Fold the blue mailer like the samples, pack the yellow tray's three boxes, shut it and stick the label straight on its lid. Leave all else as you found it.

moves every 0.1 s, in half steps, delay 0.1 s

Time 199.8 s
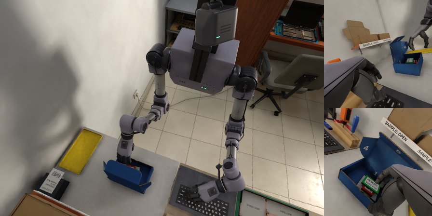C557 R458741327500600500481500402052t515513624i524580625m505580625r486581622l465581609e501734406 L541742283446584509575543551029t515475625i522431626m505431626r487431622l467430609e610732363

hold
B500496500
B499486500
B499471500
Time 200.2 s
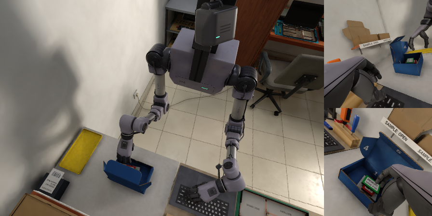C557 R457741327500600500481500402052t515513624i524580625m505580625r486581622l465581609e500734406 L541742283446584509575542551029t515475625i522431626m505431626r487431622l467430609e609732363

B499457500
B499447500
B498440500
B498438500
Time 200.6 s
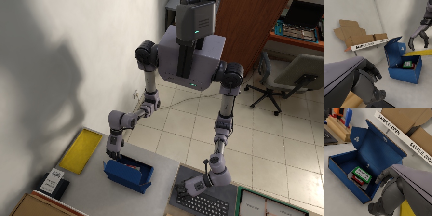C557 R440741334500600500481500402052t515513624i524580625m505580625r486581622l465581609e486734411 L523742290446584509575543551029t515475625i522431626m505431626r487431622l467430609e595732369

B498441500
B499448500
B499459501
B499472501
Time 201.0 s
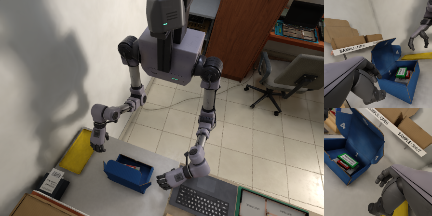C557 R418741343500600500481500402052t515513624i524580625m505580625r486581622l465581609e463734421 L501742299446584509575543551029t515475625i522431626m505431626r487431622l467430609e572732379

B500488500
hold
hold
hold
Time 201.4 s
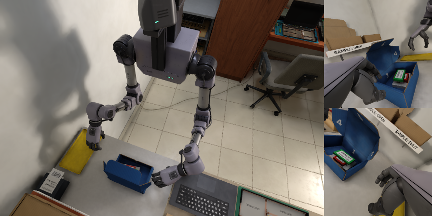C557 R414741345500600500481500402052t515513624i524580625m505580625r486581622l465581609e456734424 L497742301446584509575542551029t515475625i522431626m505431626r487431622l467430609e565732382

hold
hold
hold
R504490482492490493500t500502500i500499500m500498500r500499500l500498500 L507484487
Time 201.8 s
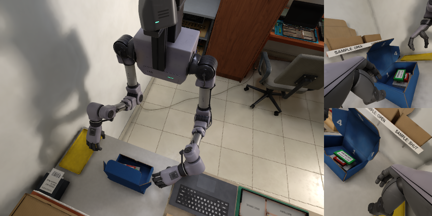C557 R414741345500600500481500402052t515513624i524580625m505580625r486581622l465581609e457734423 L497742301446584509575543551029t515475625i522431626m505431626r487431622l467430609e565732381

R507480467483482486500t500506500i500495500m500495500r500495500l501495500 L511470478
R507472455480476481500t500509500i499492500m500492500r501492500l502492500 L513462470
R510472453479476479500t500510500i499490500m500495500r501490500l501494500 L513462470
R512472452480476481500t500504500i500495500m500495500r500495500l501495500 L508466473
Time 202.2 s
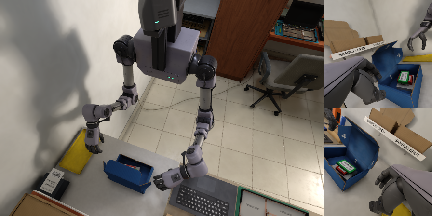C557 R415737337510599491494491401040t515519625i523574625m505574625r487575622l466575609e448734423 L499736296446584509575542551029t515475625i522431626m505431626r487431622l467430609e567731377

R511474450479476482500t500503500i500496500m500496500r500496500l501496500 L502472471
R509474447478476480500t500503500m500498500r500498500 L494478469
R508476445479476479500t501510498i500495499m500497499 L485482469
R502482442479478479500t500501500i500500501m500499500 L475488471
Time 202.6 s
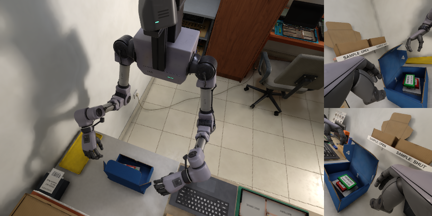C557 R419731326526594480509477403030t515524625i522569625m505570625r487570622l467570609e436732421 L499731290446584509575542551029t515475625i522431626m505431626r487431622l467430609e567728370

R495492438478478480500i500501500 L469494469
R489502435479476482500 L465500469
R486504434480478481500 L464500472
R490502457487488489500 L476500481
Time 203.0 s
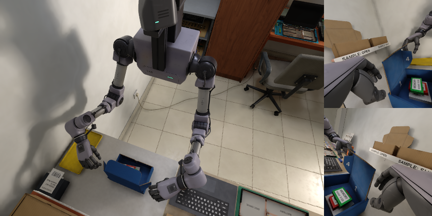C557 R418730313542587473521462410029t515525624i522569625m505569625r487570622l467570609e426727416 L492730284446584510575542551029t515475625i522431626m505431626r487431622l467430609e559725364

R496502484
R503502501499500498500
R501502502
hold
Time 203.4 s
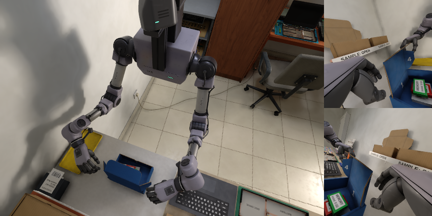C557 R418730309547584471522458412029t515525624i522569625m505569625r487570622l467570609e422725413 L490730282446584510575542551029t515475625i522431626m505431626r487431622l467430609e555724363

hold
hold
L503500501
R502500499
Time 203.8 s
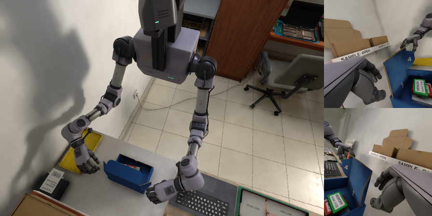C557 R418730309547584471522457412029t515525624i522569625m505569625r487570622l467570609e422725413 L490730282446584509575543551029t515475625i522431626m505431626r487431622l467430609e555725363

L502500499
L502500499
hold
hold
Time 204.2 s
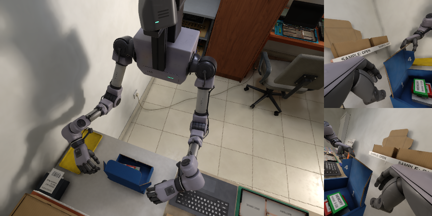C557 R418730309547584471522457412029t515525624i522569625m505569625r487570622l467570609e422725413 L491730282446584509575543551029t515475625i522431626m505431626r487431622l467430609e556724363

R517498477 L471498493
R533498456 L446496489
R543496453 L437496494
R542498472 L449498508
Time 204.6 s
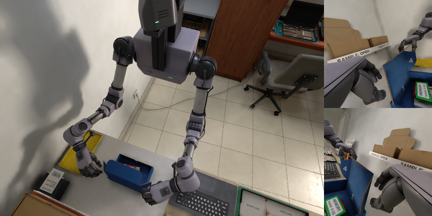C557 R422729304547584471522457412029t515525625i522569625m505569625r487569622l467570609e426724408 L484729280446584510575543551029t515475625i522431626m505431626r487431622l467430609e550724361

R541502491 L463504520
R534504499 L473504522
R528504505 L482504521
R523508512 L491506525
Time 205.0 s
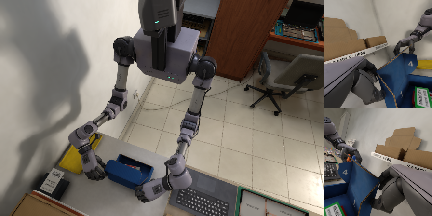C557 R430729301547584471522458412030t514524625i522569625m505569625r487569622l467570609e434724405 L476730284446584509575543551030t515476625i522431626m505431626r487431622l467430609e542724364

R521514525 L502514533
R521522534t502501500 L510520538
R520528537 L512526539
R517532534t503501500 L511530535
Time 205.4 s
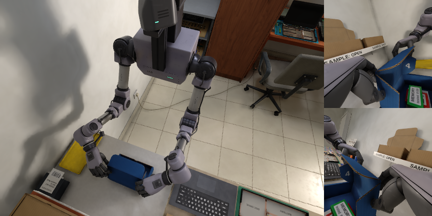C557 R434732307546584471522458412030t514524624i522569625m505569625r487569622l467570609e438727409 L477732290446584509575543551029t514476625i522431626m505431626r487431622l467430609e541727370

R512534530t503501500 L510534531t502499500
R511536528 L509536529t502499500
R512540525500500500500 L509540525t502499499
R510540522501498502500 L509540520501500497500t502500499i500501499
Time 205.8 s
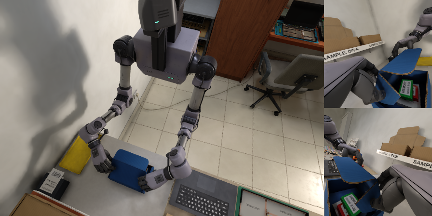C557 R436739313546584471522457412030t515525624i522569625m505569625r487569622l467570609e440731416 L479739296446584509575543551029t514475625i522431626m505431626r487431622l467430609e544731377

R506534519509496509500 L510532517499504487500
R502524520518492520500i500499500 L511522516500508475500
R504518519524490526500 L511518515501510465500
R505516518525490529500 L508518514501510461500t500498500m500502499r500502500l501502500
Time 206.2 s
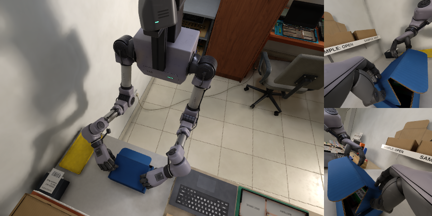C557 R436745317539590480529467410031t516524624i523570625m505570626r487569622l467570609e443732418 L482745300457589511581534548031t516476624i523430625m505430626r487431622l467430609e543732380

R506518515526492531500t499500500m500498499 L506518515498510460500t500494500i500503500m500504499r500505500l501505500
R507518512525492529500 L504518516499508462500
R507512508517494518500m500497499 L501512511500506475500t500494499i500503500m500504499r500498500l500498500
Lt499504501i500498501m500501500
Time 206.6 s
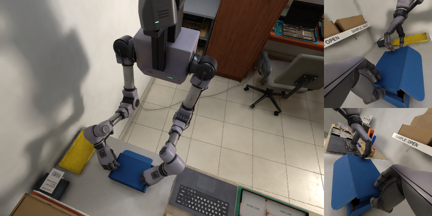C557 R437749320521598498539489409029t515525624i522569625m505569625r487569622l467570609e452729410 L484749303482598513590511543024t516471624i522433625m505431625r488435622l468435609e532729380

Rm500498500 Li500498500l499496500
hold
R500494504499500498500t500498500i500502500m500501501r500502500l500502500 L502496499i500499500
R500464516493498492500t500494500i501506500m500506501r500505500l499505500 L504464491501498506500
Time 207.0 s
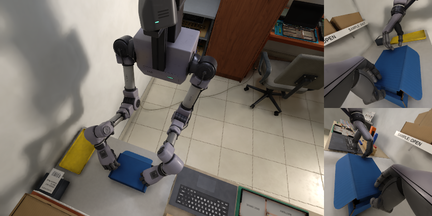C557 R437749320520598499540491409029t515525624i522569625m505568625r487570622l467570609e453728408 L484749303484598513590509542028t515475625i522432625m505431625r487431622l467430609e530728380

R501428527486496487500t500491500i501509500m500510500r499508500l498508500 L505430476502498512500
R514414529485496485500t500490500i501509500m500510500r499509500l498508500 L491430448504500516500
R531418526487496484500m500508500l499506500 L472454426505500518500
R557430523487492477500m500503500 L450478423507500521500
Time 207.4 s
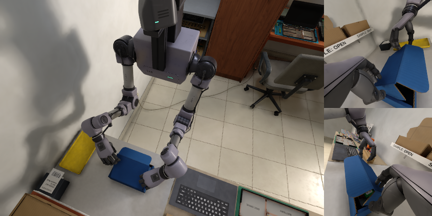C557 R439735326528596491541480411048t515515624i523578625m505578625r486579622l465579609e450730412 L482738296476596515589516542029t515475625i522431626m505431625r487431622l467430609e532726372

R571446520488488470500 L434496439506498524500
R567468513486490467500 L418512456506498527500
R555484504481494470500 L406522470504498528500
R539498496478498473500 L408536487503498521500
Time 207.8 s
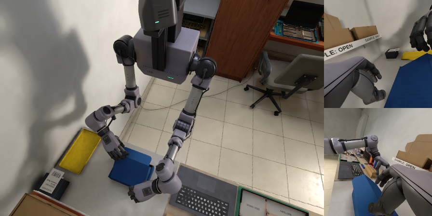C557 R453725329546587484540463416052t515513624i523580625m505580625r486580622l465580609e454731415 L468737284460590519585528544029t515475625i522431626m505431625r487431622l467430609e531718360

R533504493476502477500 L413546500501498513500
R528510493476504477500 L418556509
R528510493477504479500 L425556514499500503500
R517508497486502487500 L451538511
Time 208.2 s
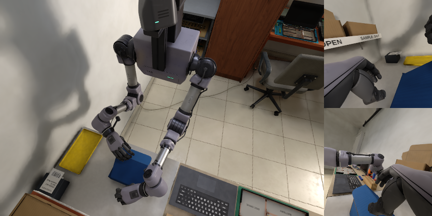C557 R460725327560574470532444424052t515513624i523580625m505580625r486580622l465580609e457734423 L450746284453586520583534545029t515475625i522431626m505431625r487431622l467430609e523713358

R506502499 L482516505
hold
hold
hold
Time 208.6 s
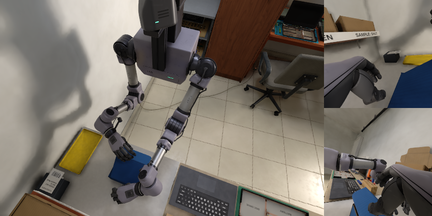C557 R462726326562571467529440426052t515513624i523580625m505580625r486580622l465580609e458734426 L446750285453586520582535544029t515475625i522431626m505431625r487431622l467430609e519712358

hold
hold
L497500499
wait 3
R500510500 L503510505
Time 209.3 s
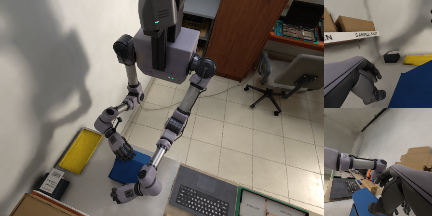C557 R462726326562571467529440426052t515513624i523580625m505580625r486580622l465580609e458734426 L446750285453586520582535544029t515475625i522431626m505431625r487431622l467430609e519711358

R501522497 L503520510
R500528496499502503500 L503524514
R497528495 L503520514
R496526493501502502500
